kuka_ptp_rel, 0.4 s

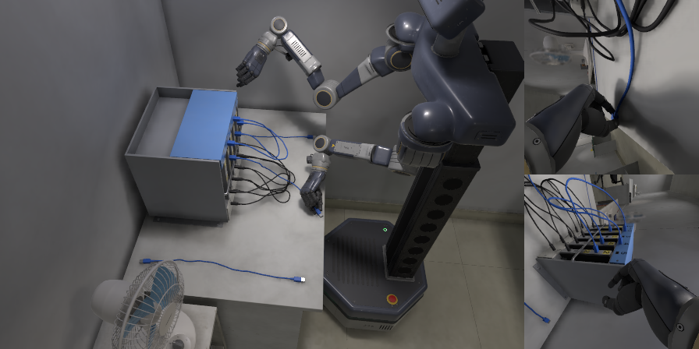R joints 9 49 22 77 41 -103 -117, 622 -252 314, 71 7 -70, -5 100 5, 9, tips 16 30 124, 16 64 125, 6 43 75, -10 41 66, -21 39 60. L joints -97 36 84 59 -92 -95 60, 303 85 12, -42 60 -68, -80 -59 -3, 0, tips 14 -37 124, 15 -61 127, 7 -44 70, -10 -40 62, -21 -40 56. Torso joints 630. Base. Camera 391 948 1234, 8 -63 -77, -99 -11 -2

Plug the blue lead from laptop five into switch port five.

L: PTP_REL {A1 -1.81, A2 0.36, A3 -0.18, A4 4.04, A5 0.07, A6 -1.60, A7 -3.06}
L: GRIP(0.0)
L: SET_thumb({thumb_x -0.4, thumb_y 4.4, thumb_z 1.3})
L: SET_index({index_x -0.2, index_y -4.3, index_z 1.4})
L: SET_middle({middle_x 0.0, middle_y -0.2, middle_z -2.7})
L: SET_ring({ring_x 0.1, ring_y -0.4, ring_z -3.1})
L: SET_little({little_x -0.5, little_y 0.2, little_z -1.7})
